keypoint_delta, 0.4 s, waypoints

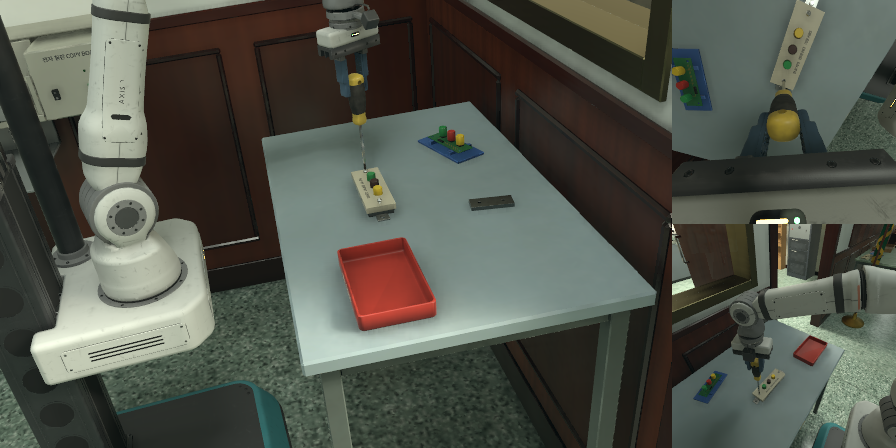R -18 447 1250, 1 100 0, -82 1 -57, 31. Base. Camera 1414, -6 51 86, 99 12 0

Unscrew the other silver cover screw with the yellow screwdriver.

R504500501498499458502499543
